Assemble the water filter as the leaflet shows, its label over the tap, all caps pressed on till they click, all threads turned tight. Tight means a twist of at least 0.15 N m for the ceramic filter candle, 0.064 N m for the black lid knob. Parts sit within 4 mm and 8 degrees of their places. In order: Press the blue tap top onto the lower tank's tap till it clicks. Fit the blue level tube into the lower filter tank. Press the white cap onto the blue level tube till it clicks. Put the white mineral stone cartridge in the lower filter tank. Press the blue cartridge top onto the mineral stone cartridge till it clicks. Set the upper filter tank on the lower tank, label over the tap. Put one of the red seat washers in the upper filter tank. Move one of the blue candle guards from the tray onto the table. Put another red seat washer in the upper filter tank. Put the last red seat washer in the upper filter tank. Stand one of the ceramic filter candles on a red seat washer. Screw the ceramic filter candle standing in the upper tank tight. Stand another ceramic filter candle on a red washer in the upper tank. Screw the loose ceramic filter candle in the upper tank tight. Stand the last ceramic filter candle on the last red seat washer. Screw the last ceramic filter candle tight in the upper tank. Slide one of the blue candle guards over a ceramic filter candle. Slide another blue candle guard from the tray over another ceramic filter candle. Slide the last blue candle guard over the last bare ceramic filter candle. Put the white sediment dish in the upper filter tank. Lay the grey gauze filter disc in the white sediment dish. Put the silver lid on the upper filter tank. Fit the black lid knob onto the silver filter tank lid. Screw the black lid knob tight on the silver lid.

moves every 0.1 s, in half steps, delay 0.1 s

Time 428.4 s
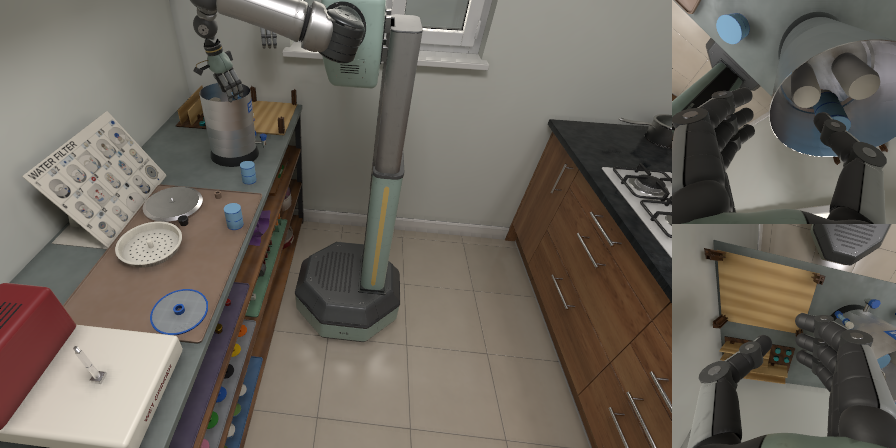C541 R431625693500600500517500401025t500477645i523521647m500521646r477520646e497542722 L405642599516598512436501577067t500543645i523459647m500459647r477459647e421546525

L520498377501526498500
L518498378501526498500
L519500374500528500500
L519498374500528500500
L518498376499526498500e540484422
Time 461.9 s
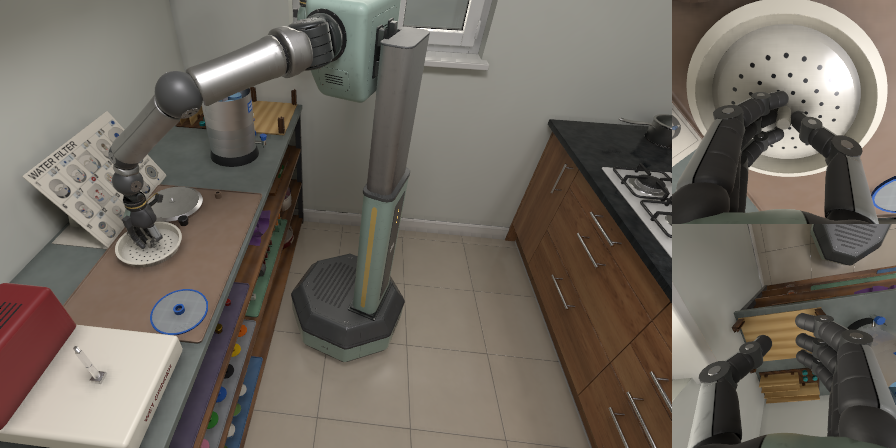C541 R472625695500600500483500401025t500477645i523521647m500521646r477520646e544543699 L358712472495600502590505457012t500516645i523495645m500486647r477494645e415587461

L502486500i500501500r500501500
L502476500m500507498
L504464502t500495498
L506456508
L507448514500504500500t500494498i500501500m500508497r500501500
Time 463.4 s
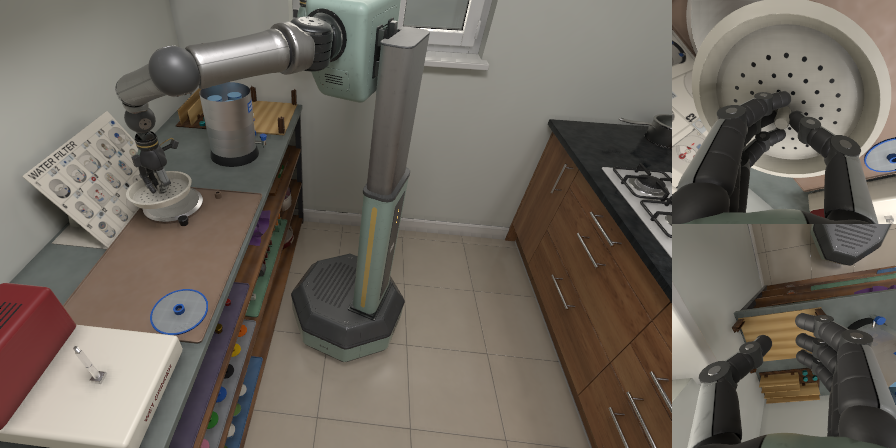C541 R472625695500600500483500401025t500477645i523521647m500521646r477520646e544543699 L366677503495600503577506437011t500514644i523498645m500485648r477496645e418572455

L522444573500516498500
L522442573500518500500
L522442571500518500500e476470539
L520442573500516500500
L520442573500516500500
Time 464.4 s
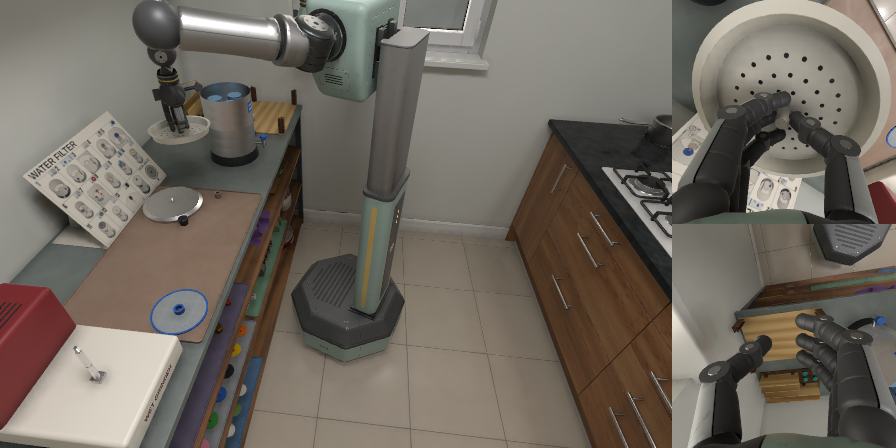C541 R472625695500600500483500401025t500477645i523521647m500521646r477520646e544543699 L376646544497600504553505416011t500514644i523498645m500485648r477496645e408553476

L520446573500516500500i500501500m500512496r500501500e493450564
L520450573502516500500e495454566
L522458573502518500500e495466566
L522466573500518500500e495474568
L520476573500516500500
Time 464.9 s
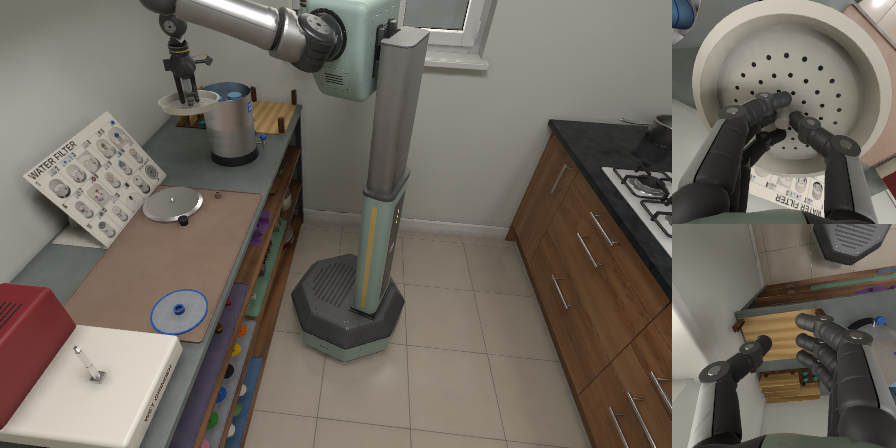C541 R472625695500600500483500401025t500477645i523521647m500521646r477520646e544543699 L382632565498600505538506408011t500514644i523498645m500485648r477497645e406541493

L520484575500518500500
L522496573502518500500
L522504573502516500500
L522508575500518500500m500513495
L522514573500518500500e504504580
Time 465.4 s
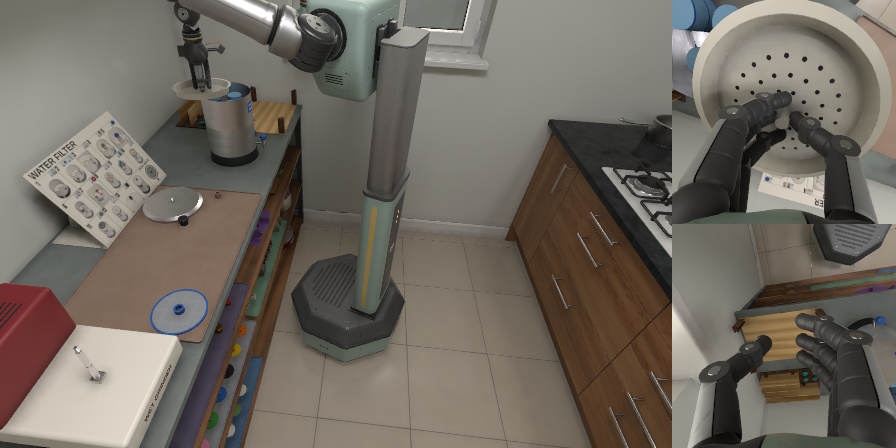C541 R472625695500600500483500401025t500477645i523521647m500521646r477520646e544543699 L387630586499600505523505403011t500514644i523498645m500485648r477497645e405538512

L520516573502518500500e508504576
L520516575502518500500
L522516573500518500500
L522516571500518502500
L517514563502514502500
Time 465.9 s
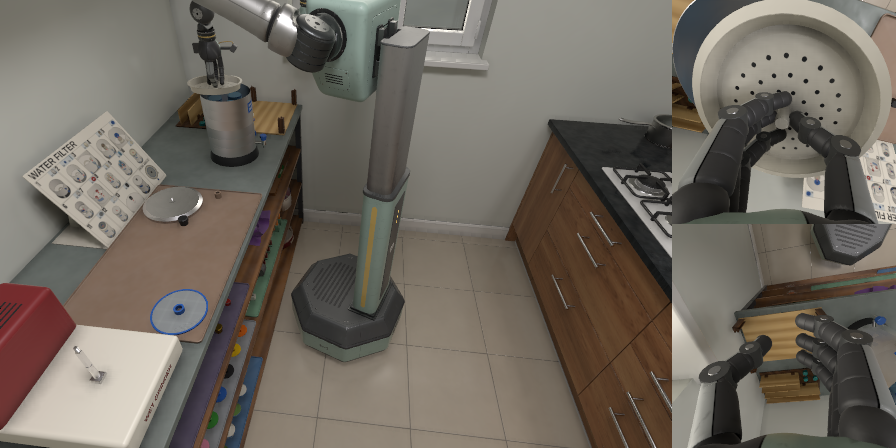C541 R472625695500600500483500401025t500477645i523521647m500521646r477520646e544543699 L393635608500600505505505400011t500514644i523498645m500485648r477497645e407540533

L517512553502512500500
L512506535502510500500
L507502520
L502500506
hold
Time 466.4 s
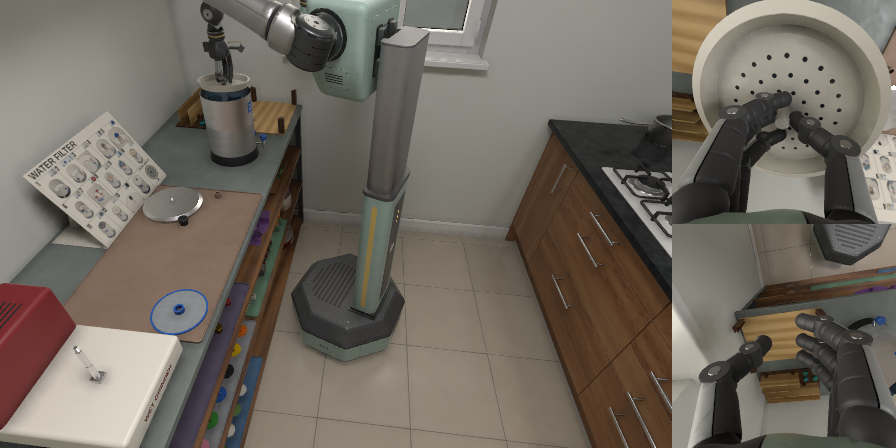C541 R472625695500600500483500401025t500477645i523521647m500521646r477520646e544543699 L396638621500600505495505400011t500514644i523498645m500485648r477497645e411544546

hold
Lt500494499
hold
hold
L502496494t500492497i500501500m500513495r500501500
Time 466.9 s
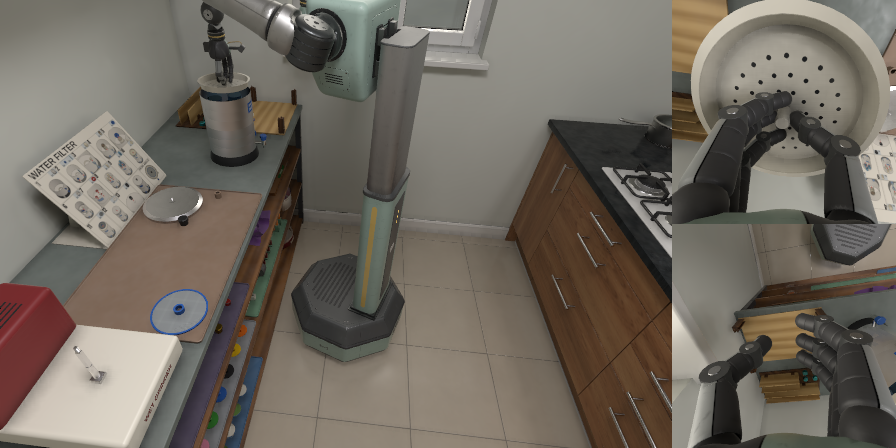C541 R472625695500600500483500401025t500477645i523521647m500521646r477520646e544543699 L396638621500600506495506400011t500515645i523498645m500486648r477497645e411544546

L502496492
L502498492500502500500
hold
hold
L502498498
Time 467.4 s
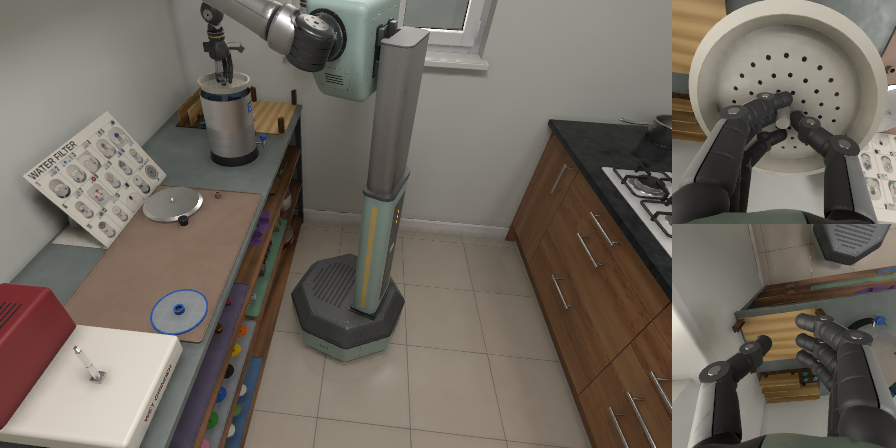C541 R472625695500600500483500401025t500477645i523521647m500521646r477520646e544543699 L396638621500600506494506400011t500514645i523499645m500486648r477498645e410544546

L500504496
L500516494502500502500
L498524494504500504500
L500524494e496512502
L500522496e498512504
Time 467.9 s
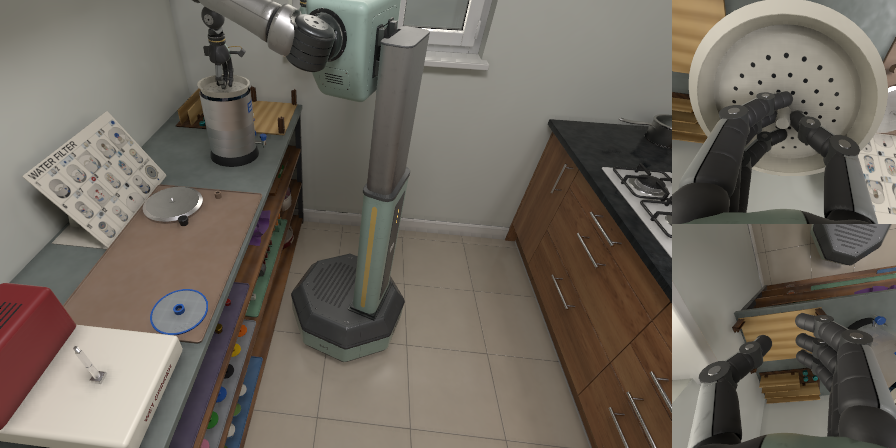C541 R472625695500600500483500401025t500477645i523521647m500521646r477520646e544543699 L396642621499600507494507400011t500514645i523499645m500486648r477498645e409546545

L502520498e500512510
L502520498
L502518496
L502514496
L502508496
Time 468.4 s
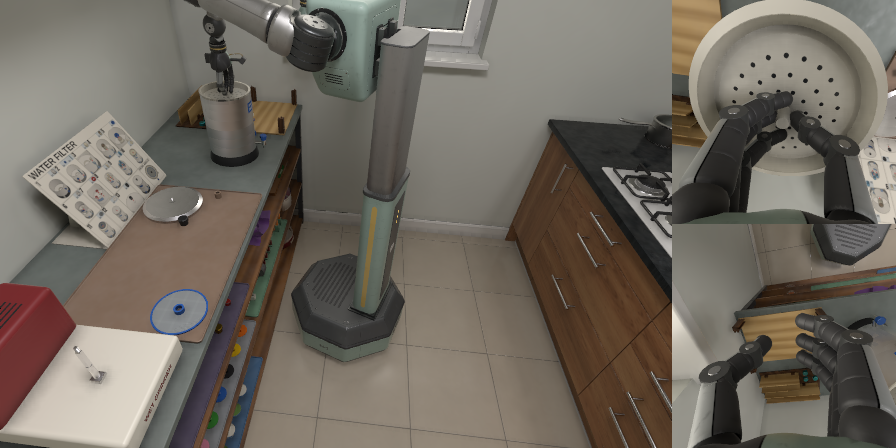C541 R472625695500600500483500401025t500477645i523521647m500521646r477520646e544543699 L396648621499600507494507400011t500514645i523499645m500486648r477498645e409548546

L502504496
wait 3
Lt500496499m500507498
Lt500499500m500500501
L502498496t500501500i500499500m500499500r500499500
hold
Lt500501500i500498500m500500499r500498500
Lt500502499i500498500m500499499r500498500
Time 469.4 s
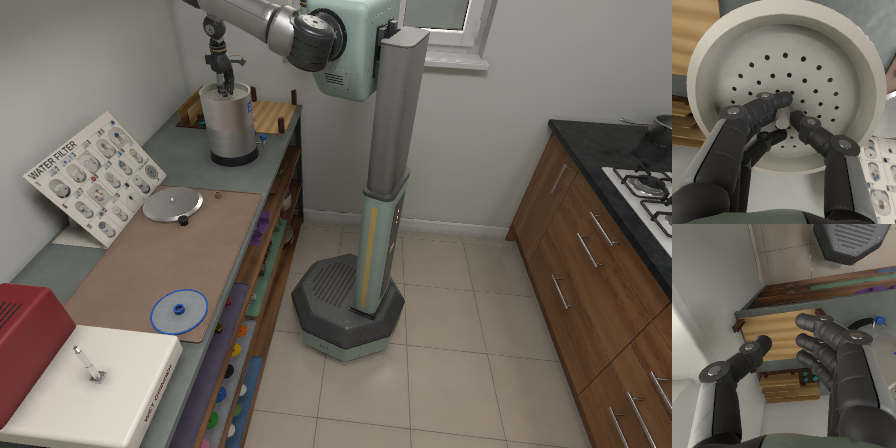C541 R472625695500600500483500401025t500477645i523521647m500521646r477520646e544543699 L396649620499600507494507400014t500515645i523499645m500484648r477497645e409549546

Lt500506499i500494500m500495499r500494500
Lt500509499i500486501m500493499r500486501
Lt500508500i500484501r500485501
Lt500504500i500487501m500498499
Lt500500501i500492501m500501500r500493501
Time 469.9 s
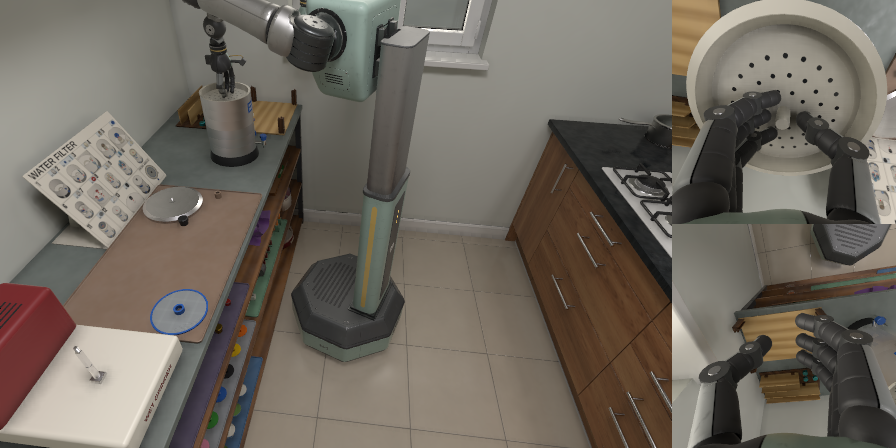C541 R472625695500600500483500401025t500477645i523521647m500521646r477520646e544543699 L396649620499600507494507400028t500523645i523485646m500478647r477484646e409549546

Lt500499500
L502492498
L502482498t500499500
L502466496
L502446494
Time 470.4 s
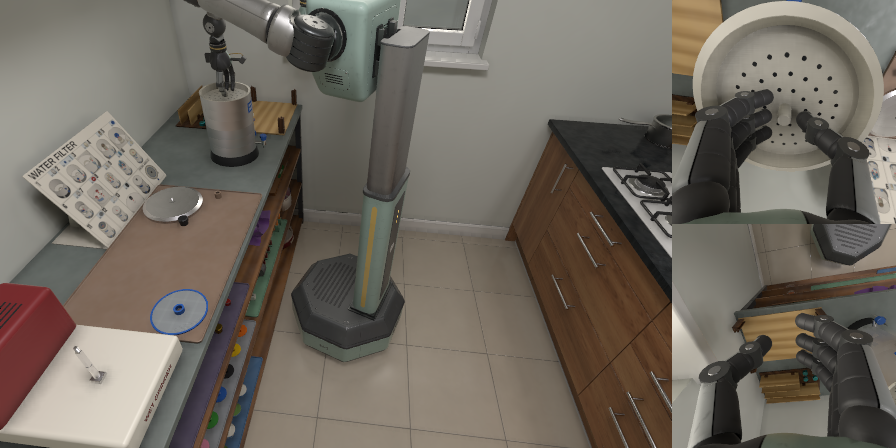C541 R472625695500600500483500401025t500477645i523521647m500521646r477520646e544543699 L396647621499600507494507400026t500523645i523480646m500479647r477480646e409548545

L502444496
L502458496
L500476496
L500490498
hold
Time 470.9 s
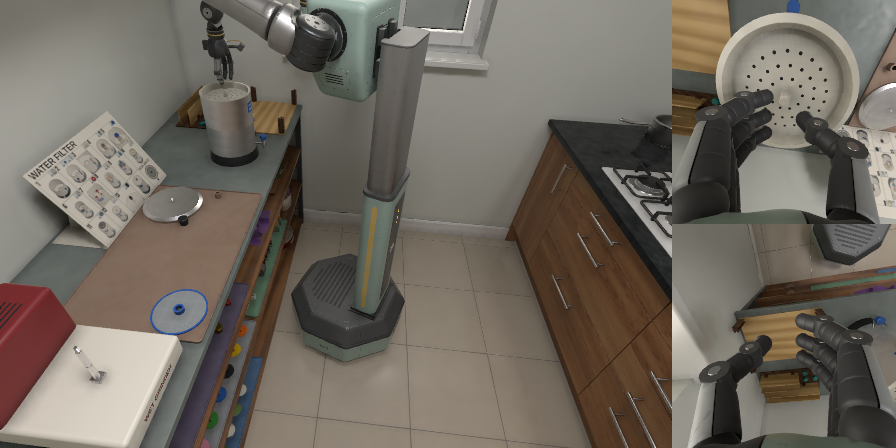C541 R472625695500600500483500401025t500477645i523521647m500521646r477520646e544543699 L396636620499600507494507400026t500522645i523480646m500479647r477480646e410542544

hold
hold
B500500504
B500500517
B501500533
B502500549
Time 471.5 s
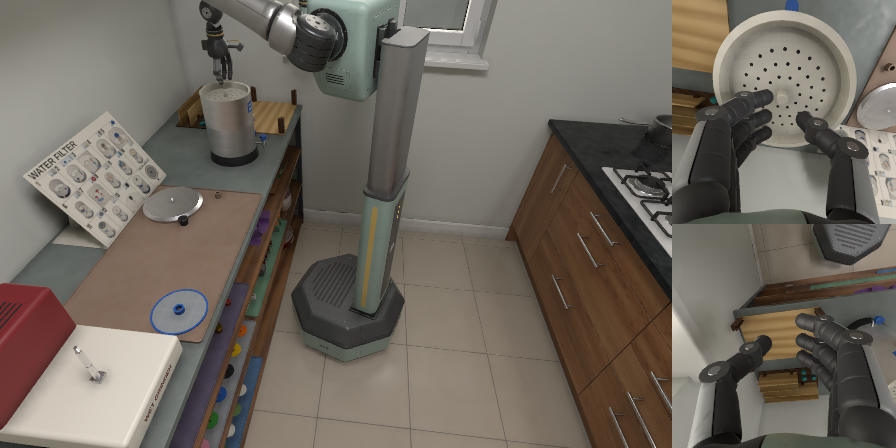C541 R470625694500600500485500401025t500477645i523521647m500521646r477520646e541543699 L395636618498600507496507400026t500522645i523480646m500479647r477480646e410542542

B502501559
B501501564
B501501565
B502501559
B501500546
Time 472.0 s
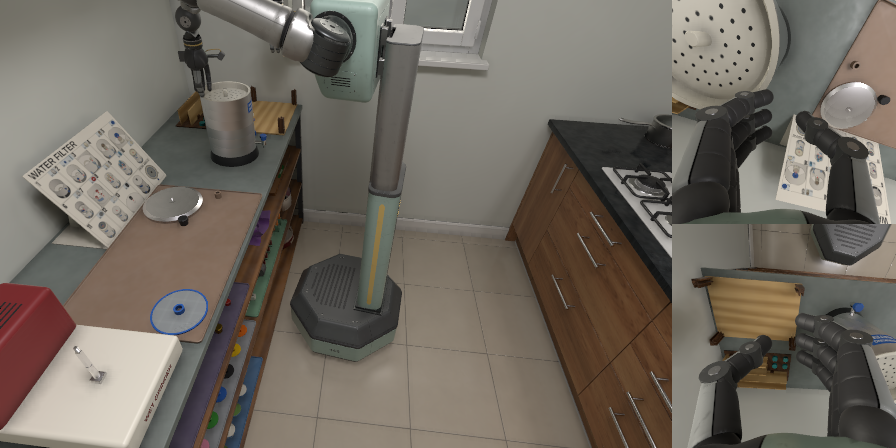C541 R439625678500600500507500400025t500477645i523521647m500521646r477520646e508543699 L383636587497600507518507402026t500522645i523480646m500479647r477480646e416542516

B501500533
B500500516
hold
hold
hold
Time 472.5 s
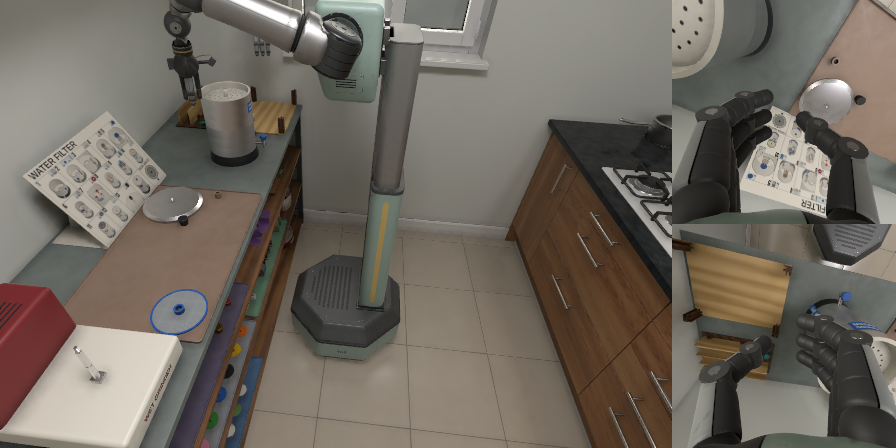C541 R427625668500600500517500402025t500477645i523521647m500521646r477520646e494543696 L380636572496600507528507404026t500522645i523480646m500479647r477480646e420542505

hold
hold
L503504484500498500500t500503500i500497500m500498500r500497500
L506510473500494500500t500506500i500493500m500494500r500493500
L509518449500488500500t500508500i500491500m500492500r500492500
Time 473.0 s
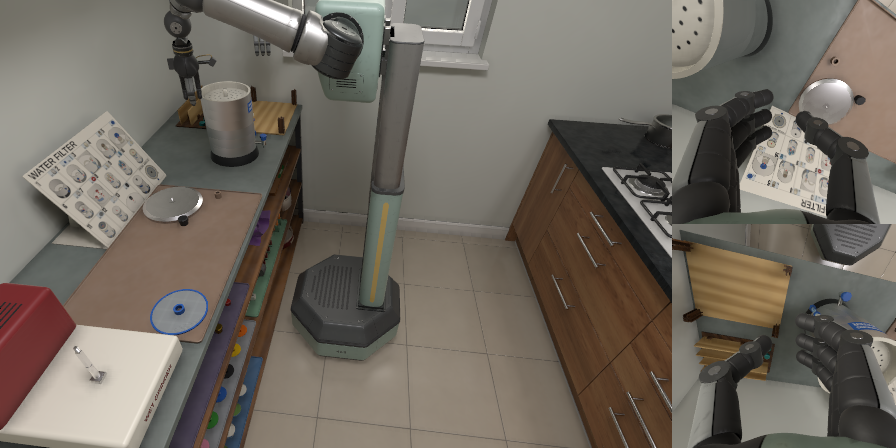C541 R427625668500600500517500402025t500477645i523521647m500521646r477520646e493543696 L381636571496600506529507404026t500522645i523480646m500479647r477479646e420542504

L511528424500482500500
L513536402500478500500
L515542390500476500500i500499500e505518416
L516546386500474500500r500499500
L516546386500472500500
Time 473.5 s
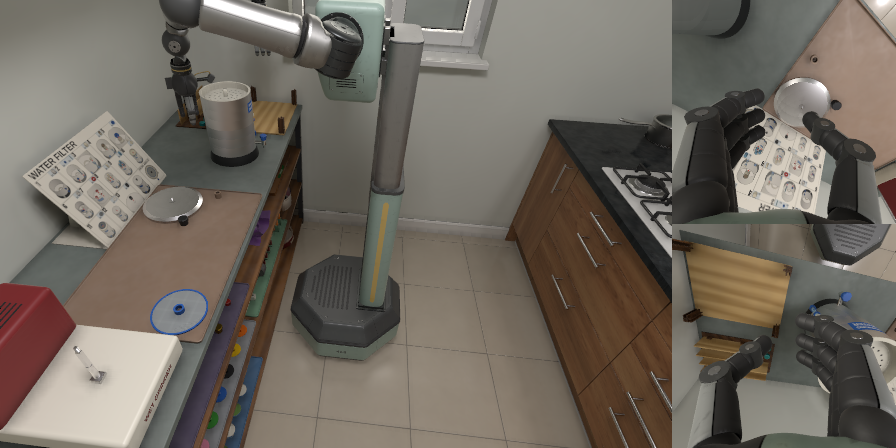C541 R427625668500600500517500402025t500477645i523521647m500521646r477520646e494543696 L383645550496600505545507411041t500530645i523471647m500471647r477472646e420547485

L516544386499472498500
L516544386499474498500e525526418
R502498499 L515546388498474499500e530524423
L516546386498472499500e533528426
L516546386501474498500e540530424
